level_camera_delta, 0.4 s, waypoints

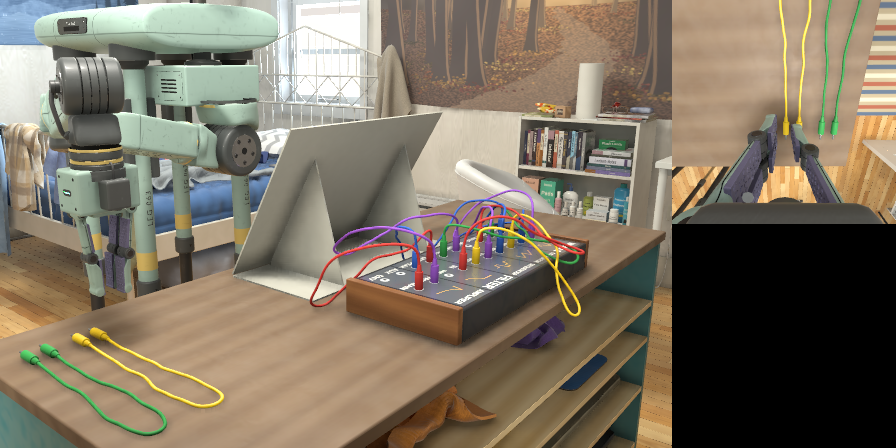R -298 277 818, 0 100 0, -66 0 -75, 18. Base. Camera 368, 0 24 97, 100 0 0

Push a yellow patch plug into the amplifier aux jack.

R486570510500499499500 B500500500
